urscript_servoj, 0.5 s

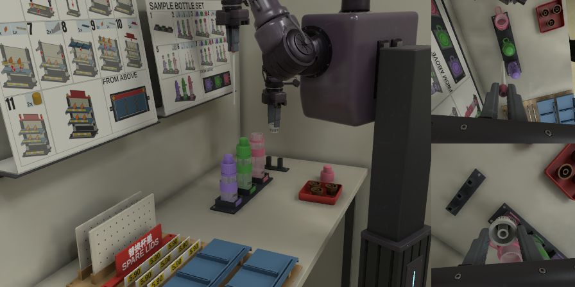R joints 106 34 -115 98 -72 10 -97, 495 -161 227, 0 0 -100, -94 34 0, 40. L joints 150 6 -127 84 -71 61 71, 486 43 516, 0 -2 -100, -100 -5 0, 11. Torso joints 880. Base. Camera -659 1030 632, 75 -59 -28, -63 -78 -3
servoj([1.8445, 0.5995, -2.0066, 1.7166, -1.2590, 0.1760, -1.6983]) # right
rq_move(163) # right
servoj([2.6095, 0.1094, -2.2185, 1.4587, -1.2426, 1.0706, 1.2357]) # left
rq_move(229) # left
set_torso([0.880])
set_base([0.000, 0.000, 0.0000])

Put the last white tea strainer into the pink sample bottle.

servoj([1.8977, 0.3696, -2.0178, 1.5965, -1.2319, 0.2896, -1.5699]) # right
rq_move(174) # right
servoj([2.6089, 0.1093, -2.2163, 1.4597, -1.2422, 1.0690, 1.2384]) # left
rq_move(235) # left
set_base([0.000, 0.000, -0.0003])
